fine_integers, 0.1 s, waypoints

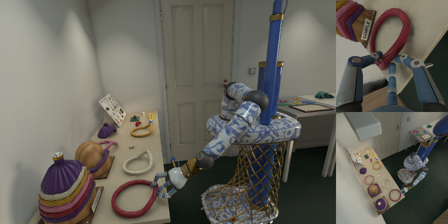R 562 373 51, 79 -13 -59, -59 10 -80, 24, tips 0 -32 148, 12 7 147, -11 8 146. Base. Camera 544 1010 610, -7 -95 -30, -99 10 -7
56190,37329,5106,-15409,18125,-9127,2389,0,-3243,14773,1161,726,14659,-1139,762,14648,0,0,0

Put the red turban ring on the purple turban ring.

56198,37324,5088,-15408,18126,-9128,865,0,-2537,14626,1161,660,14648,-1239,623,14736,-53,-32,-11
